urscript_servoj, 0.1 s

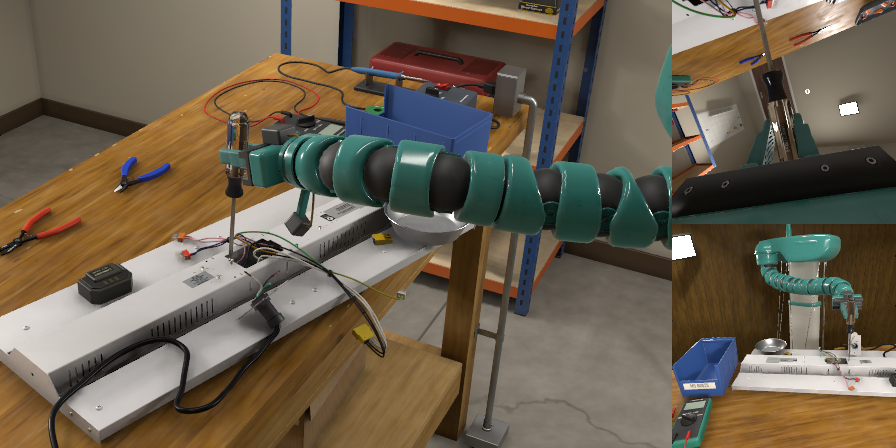R joints -76 28 3 3 -62 -16 68, 561 586 232, 86 45 -25, -46 89 4, 25. Torso joints 702. Camera -633 849 808, 82 -28 -49, -31 -95 3
servoj([-1.3208, 0.4915, 0.0461, 0.0576, -1.0853, -0.2779, 1.1841])
rq_move(196)
set_torso([0.702])

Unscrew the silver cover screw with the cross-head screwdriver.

servoj([-1.3079, 0.5012, 0.0299, 0.0426, -1.1430, -0.2868, 1.2540])
rq_move(254)
